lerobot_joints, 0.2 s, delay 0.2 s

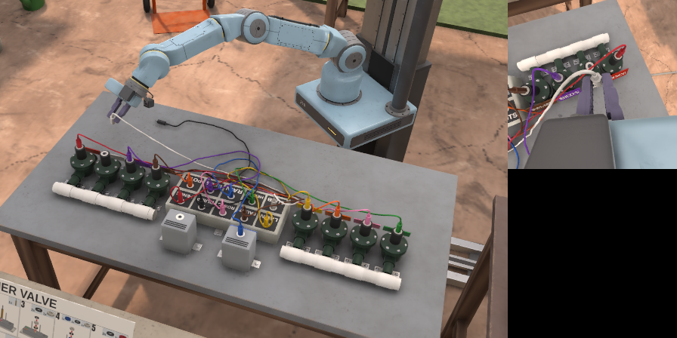R joints 10 60 23 42 -17 36 -44, 897 6 204, 75 18 -63, 43 -87 26, 13. Torso joints 476. Base. Camera 1264 1303 1268, -39 -60 -69, -85 52 3
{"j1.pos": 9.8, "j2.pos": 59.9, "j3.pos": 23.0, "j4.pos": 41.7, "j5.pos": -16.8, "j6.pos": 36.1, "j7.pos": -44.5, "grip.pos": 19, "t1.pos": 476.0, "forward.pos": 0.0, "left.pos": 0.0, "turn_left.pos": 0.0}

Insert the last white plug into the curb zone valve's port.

{"j1.pos": 6.9, "j2.pos": 63.9, "j3.pos": 19.5, "j4.pos": 38.0, "j5.pos": -12.1, "j6.pos": 27.3, "j7.pos": -29.2, "grip.pos": 0, "t1.pos": 476.0, "forward.pos": 0.0, "left.pos": 0.0, "turn_left.pos": 0.0}
